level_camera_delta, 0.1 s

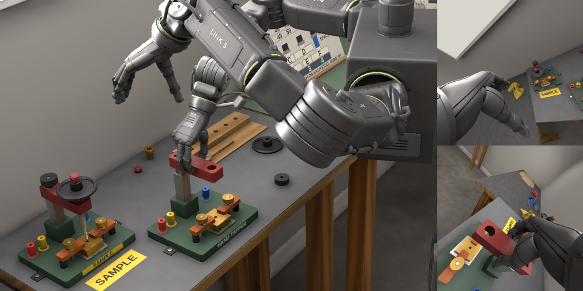R -109 839 1383, -1 100 2, -63 1 -78, 33, tips 13 16 105, 20 61 105, 6 61 105, -9 36 47, -19 36 42. L -152 538 1117, 0 100 0, 97 0 -26, 81, tips 13 10 103, 18 -89 104, 3 -90 105, -11 -90 102, -24 -88 86. Base. Camera 1010, -3 50 87, 100 7 0

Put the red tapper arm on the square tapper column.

R499499500500500500485t503525493i499488497m499488497r500499500l500500500 L500500500 B500500500
